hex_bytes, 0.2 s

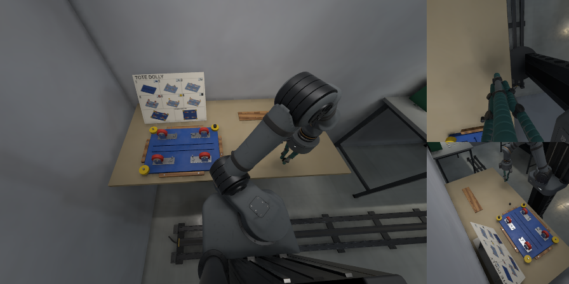R 360 638 330, 1 100 0, 62 -1 -79, 19. Base. Camera 732, 0 83 56, 100 0 0

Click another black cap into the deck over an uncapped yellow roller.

62B69F8008088057DAFFF800800800
